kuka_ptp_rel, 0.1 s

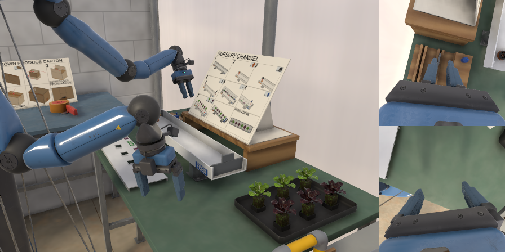R joints -13 16 98 3 -106 114, 537 -93 909, 12 9 -99, 98 -17 11, 94. L joints 62 43 61 32 -111 81, 437 660 985, 37 -36 -86, -72 -69 -1, 26. Torso joints 706. Base. Camera 758 -739 1321, -21 92 -33, 98 22 -2

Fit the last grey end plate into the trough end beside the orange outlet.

R: PTP_REL {A1 0.02, A2 -0.05, A3 0.09, A4 0.01, A5 -0.02, A6 -0.02}
L: PTP_REL {A1 -0.25, A2 0.27, A3 -1.88, A4 -0.78, A5 1.32, A6 -1.42}
